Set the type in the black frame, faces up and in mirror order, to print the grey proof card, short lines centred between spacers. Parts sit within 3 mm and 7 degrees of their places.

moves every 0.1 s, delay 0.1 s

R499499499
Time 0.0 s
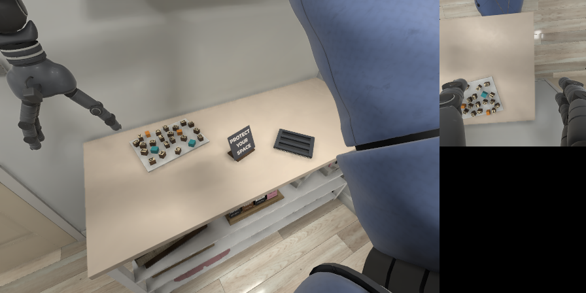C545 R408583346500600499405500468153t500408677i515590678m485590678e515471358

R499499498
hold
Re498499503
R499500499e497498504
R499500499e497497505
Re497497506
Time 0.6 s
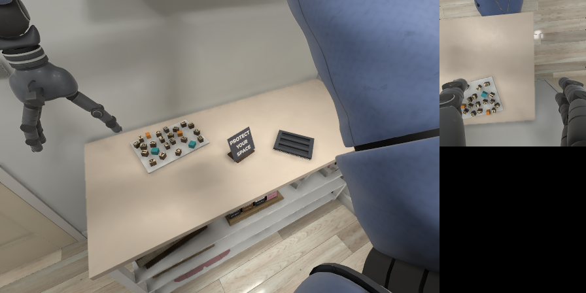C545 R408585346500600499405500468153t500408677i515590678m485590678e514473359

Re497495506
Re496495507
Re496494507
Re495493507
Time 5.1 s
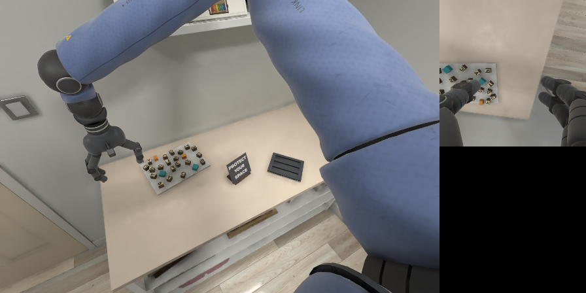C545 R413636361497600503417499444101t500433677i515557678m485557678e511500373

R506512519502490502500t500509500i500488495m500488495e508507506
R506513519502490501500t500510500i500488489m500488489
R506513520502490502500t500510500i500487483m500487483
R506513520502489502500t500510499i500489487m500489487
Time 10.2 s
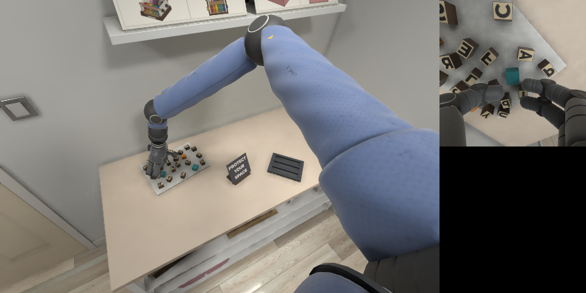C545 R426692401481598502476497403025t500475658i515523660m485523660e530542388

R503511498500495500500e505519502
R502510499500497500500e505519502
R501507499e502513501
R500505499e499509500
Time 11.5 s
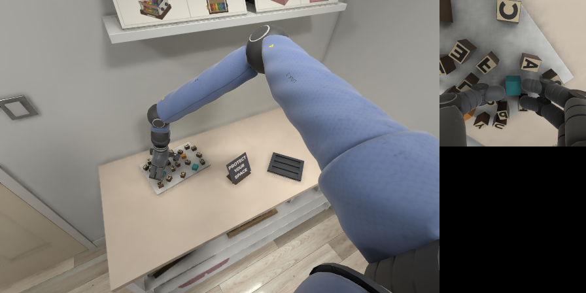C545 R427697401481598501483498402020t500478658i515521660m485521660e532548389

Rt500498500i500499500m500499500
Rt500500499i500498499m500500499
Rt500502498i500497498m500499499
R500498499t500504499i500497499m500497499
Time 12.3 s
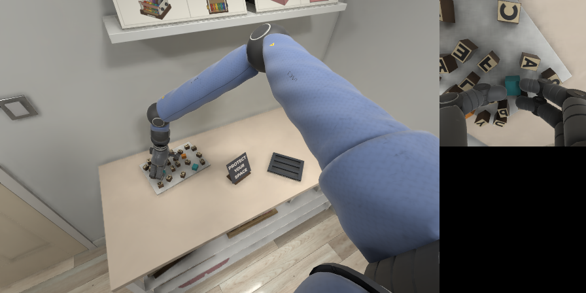C545 R427695401481598501483498402016t500479659i515519661m485515659e532547389

R499481498
R502478498
R507475499
R517476500e518484501
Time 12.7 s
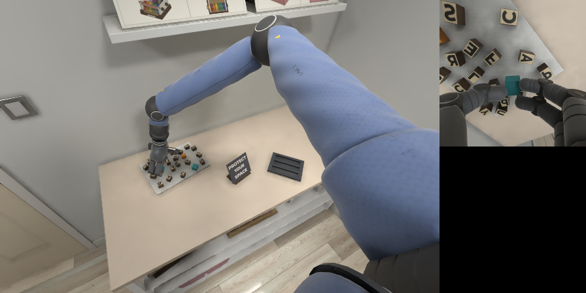C545 R428687401481598501483498402015t500480658i515519661m485515659e534543389

R528479501500501499500e526484501
R539482502500502499500e536485501
R547483502500503500500e546487500
R551480502500503500500e550484498
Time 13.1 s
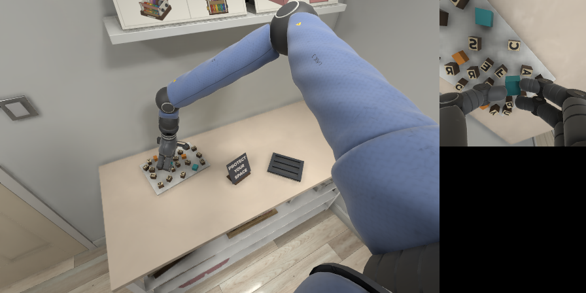C545 R441680402481598502481498402015t500480658i515519661m485515659e546536389

R553478502500503500500e551483495
R552476502500503499500
R552475502500503499500
R552475503501502499500
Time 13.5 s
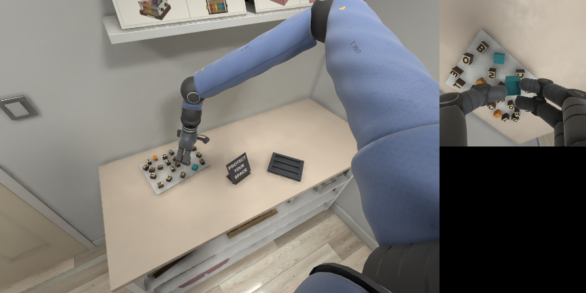C545 R463670404481598504476499403015t500480658i515519661m485515659e568527387

R553477503501502499500e553485486
R552481502500503499500e554498486
R552486502500503499500e558510485
R553493502500503499500e557513483
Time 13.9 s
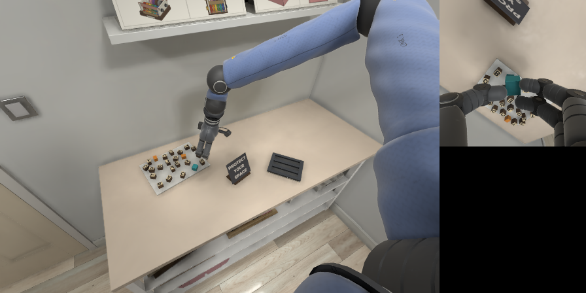C545 R486662405481598506472500404015t500480658i515519661m485515659e591523382

R553497503500503499500e556520481
R553498503500503499500e554520479
R553499502500503499500e550515477
R552498502501503499500e549520475
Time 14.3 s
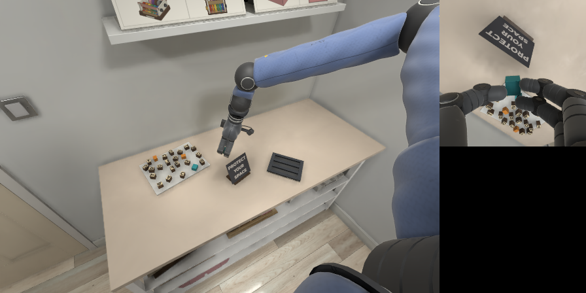C545 R508661407482598507468501405015t500480658i515519661m485515659e615530373

R552499502501503499500
R553500503501503499500
R552503502500503499500
R552509502500503500500
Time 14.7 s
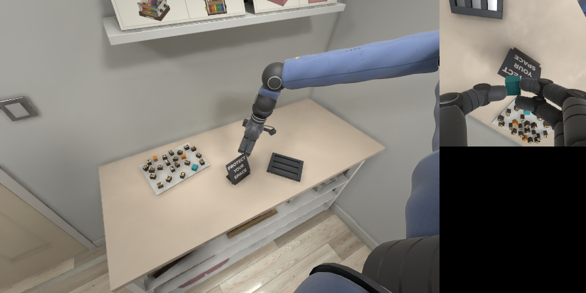C545 R531661408483598509464502407015t500480658i515519661m485515659e635536361

R552514502501503500500
R553519503501503499500e533522471
R552521503501503499500e532522470
R552522502501503499500e528518471
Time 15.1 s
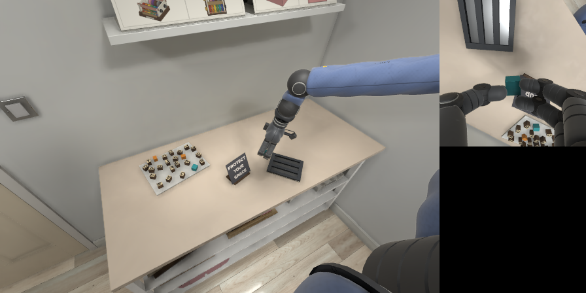C545 R553669410483598510460502408015t500480658i515519661m485515659e651543349

R553520502501503499500e526514471
R553518502501503499500e523513472
R553517502e523510472
R549517502501502500500e518509475
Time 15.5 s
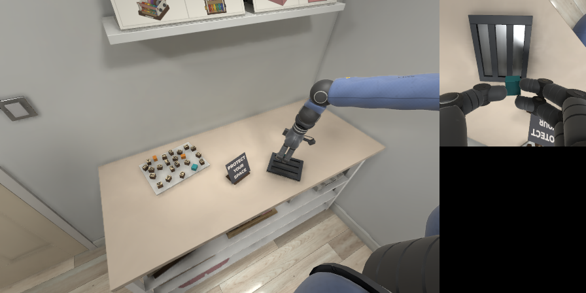C545 R576677412484598511457503410015t500480658i515519661m485515659e662549336

R542516502501503500500
R533516500
R523513501501502499500
R514512500
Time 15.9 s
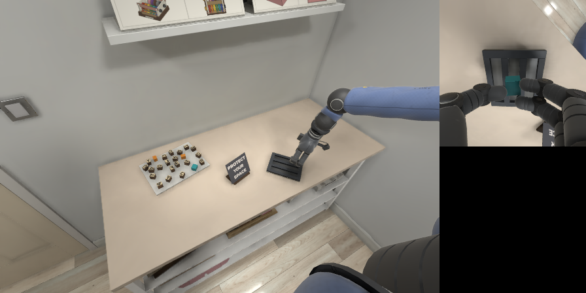C545 R592685413484598512454503411015t500480658i515519661m485515659e668553327

R507508500
R503504499
R500501499
hold
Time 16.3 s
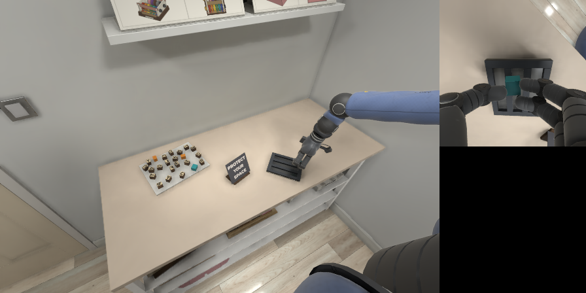C545 R596689413485598513453504412015t500480658i515519661m485515659e669554326

hold
hold
Rt500503499i500494497
hold
hold
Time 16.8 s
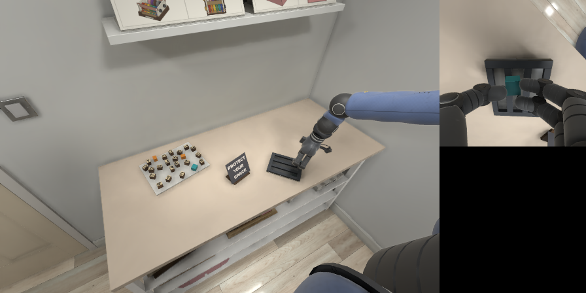C545 R595689413485598513453504412015t500479659i515519661m485515659e669554326

R499497499
hold
hold
hold
R498501497500501498500
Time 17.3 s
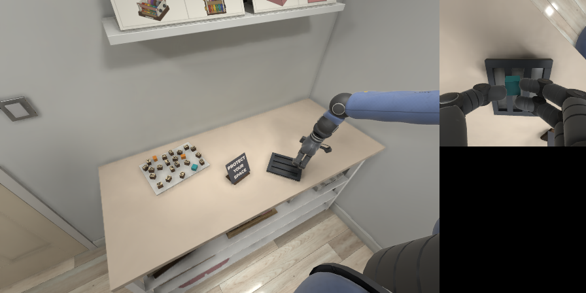C545 R595689413485598513453504412015t500479659i515519660m485515659e669554326

R497504496499502497500
R496506495499503496500
R497505495499503496500
R498505496
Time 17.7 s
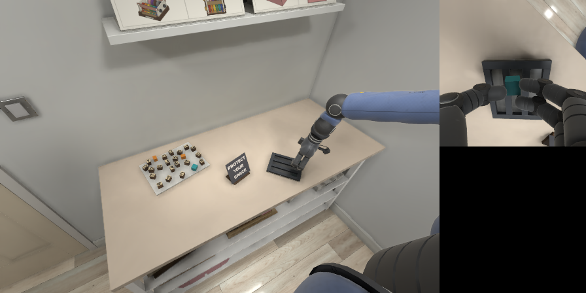C545 R595691412489599512451505413015t500479659i515519660m485515659e667554329

R499505498
R500506498e498507501
R500506498
R500504499
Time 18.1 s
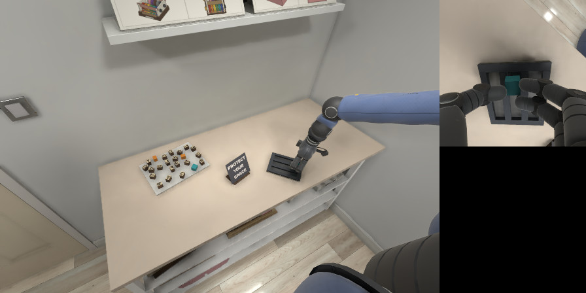C545 R594694412491599512450506413015t500479659i515519660m485515659e666555331

R499502499
hold
R499499498
R499499498499500500500
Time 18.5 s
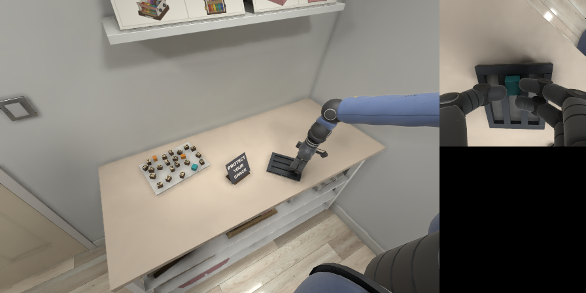C545 R594695411491599512450506413015t500479659i515519660m485515659e666556331

R500500499498500501500
R500502500497500502500
R501503500497500502500
R501503500497500501500
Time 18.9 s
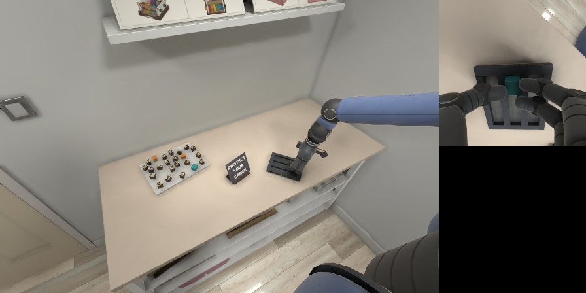C545 R595696411489599509450502413015t500479659i515519660m485515659e665556332

R501502499
hold
hold
hold
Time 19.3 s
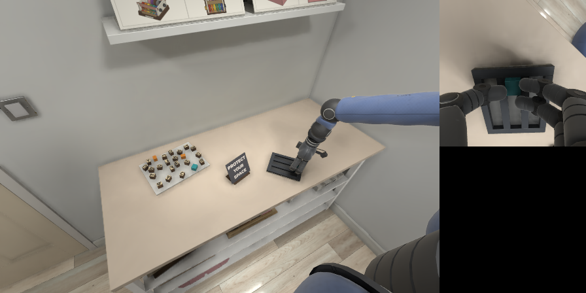C545 R595698411488599506450499413015t500479659i515519660m485515659e664556333

Rt500502499i500497499
Rt500500499i500499500
Rt500498500i500502500m500502500
Rt500497500i500503500m500503500
Rt500496500i500505500m500505500
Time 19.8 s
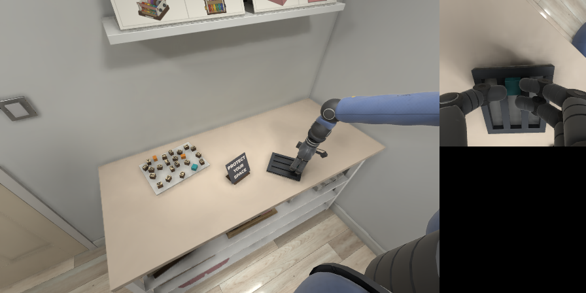C545 R595698411488599506450500413016t500479659i515519661m485515659e664556333

Ri500502500m500506501
Rt500499500
hold
R499497499
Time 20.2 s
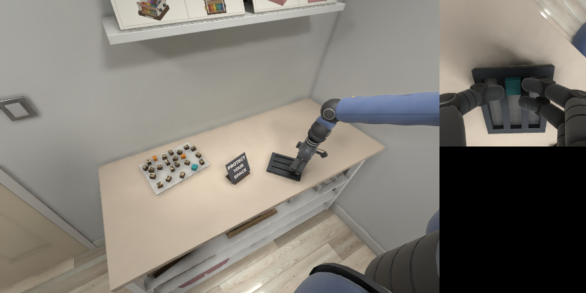C545 R595698411488599506450500413024t500475659i515523661m485521659e664556333

R499495499
R499491498
R500487498
R497480499
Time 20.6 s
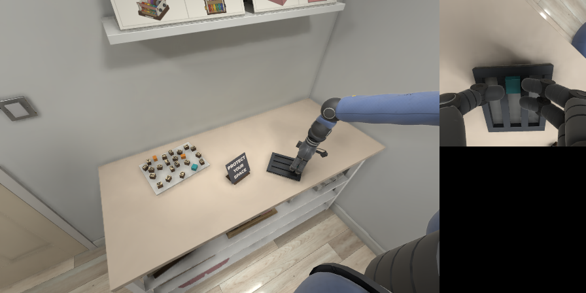C545 R595696411488599506450500413024t500475659i515523661m485522660e665556333

R491471500500499500500
R480468500500498500500
R468471500500497500500
R457472502500495500500e484490521
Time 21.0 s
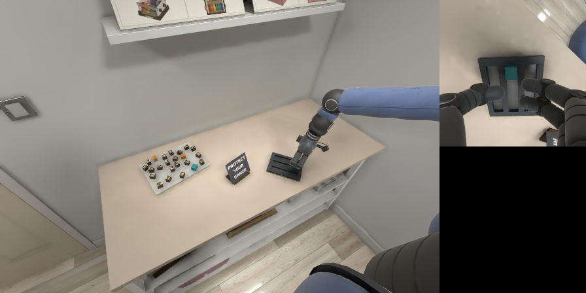C545 R591686411488599506451500413024t500475659i515523661m485522660e665554331

R449471502500494500500
R443469502500493500500
R442469501499493501500
R443469501499494501500e472486530
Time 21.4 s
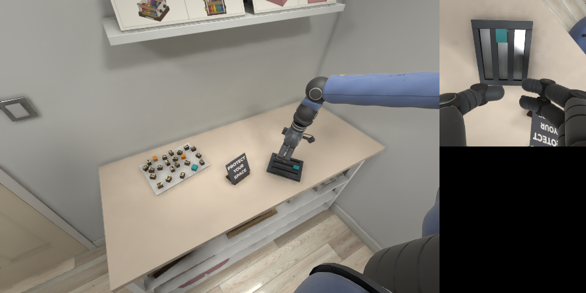C545 R571675413488599506459500409024t500475659i515523661m485522660e658550341

R444471501500494501500
R443476502500494501500
R442483501500493501500
R443490502500493500500e460491532
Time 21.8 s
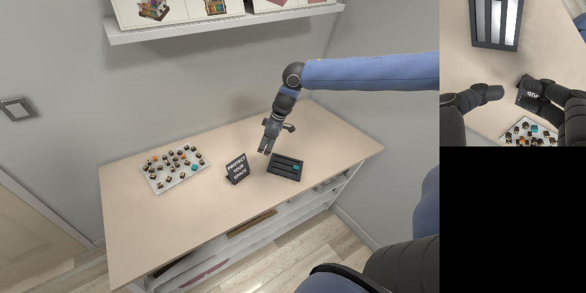C545 R547664414486599504467500406024t500475659i515523661m485522660e646545354

R443494502500493500500
R443497502500494501500
R443498501500494501500
R443501501500494501500e457500526
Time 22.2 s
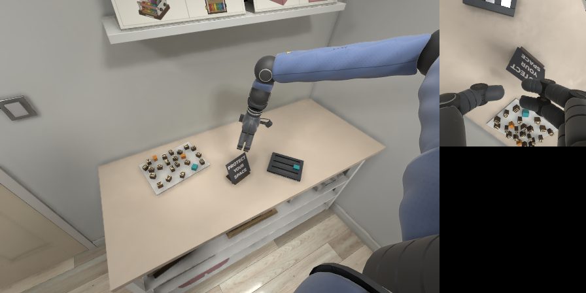C545 R523660415485599503476499403024t500475659i515523661m485522660e628541367

R443504501500493501500e455502525
R443510502500493501500e452506524
R443517502500494501500e452511522
R443523502501494501500e451516520
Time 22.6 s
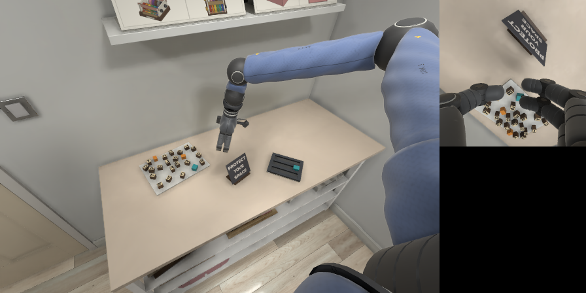C545 R499664416484599500486498401024t500475659i515523661m485522660e608542378

R443526501501494501500e450519518
R443525501500494501500e447519517
R443521502500493501500e446517514
R443518502501493501500e446516511
